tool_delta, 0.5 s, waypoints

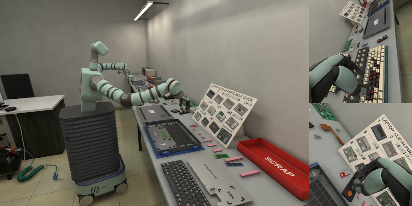R 181 396 1010, 0 100 0, 91 0 41, 11, tips 13 27 105, 18 51 105, 4 51 105. L -267 371 1774, 0 100 0, -86 0 51, 17, tips 13 -19 104, 13 -60 105, 5 -37 63. Base. Camera 534, -1 32 95, 100 3 0

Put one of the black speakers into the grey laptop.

R500499499500500500489t500508498i500496499m499496499 L500501500500500500501t501501500i500500500m500500499 B407424423
